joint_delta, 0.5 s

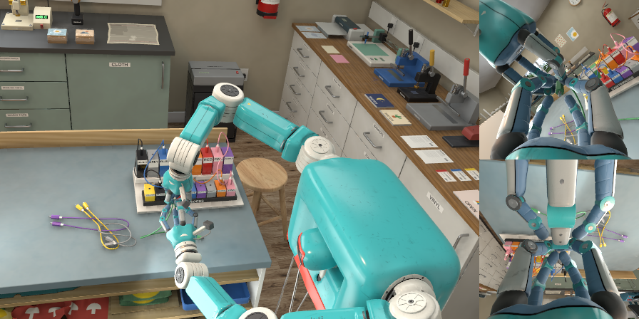R joints 88 67 -76 111 91 -103 102, 430 -315 232, 2 -33 -95, 76 -61 23, 9, tips 0 -15 122, 14 0 122, 0 8 120, -8 0 119. L joints 70 -3 -81 56 -133 -32 -68, 429 -284 218, 8 -96 26, -100 -8 0, 30, tips 0 22 123, 22 0 123, 0 -22 123, -21 0 124. Torso joints 510. Base. Camera 601 750 1123, -26 -79 -56, -97 23 12

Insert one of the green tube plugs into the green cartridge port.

R499496501501500500506491t500509496i486500493m500492495r507500496 L500500500500500500500491t500491500i491500500m500500500r510500499 B500500500
